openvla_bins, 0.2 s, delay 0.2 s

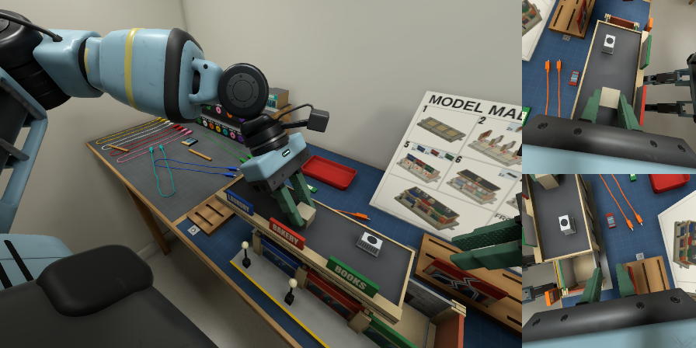R 285 108 279, -32 53 78, 64 -48 60, 26. L 69 64 340, 44 87 23, -63 49 -60, 30. Base. Camera 389, 0 -78 -63

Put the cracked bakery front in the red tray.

143 138 139 135 123 134 60 148 142 118 128 128 128 0 128 128 128
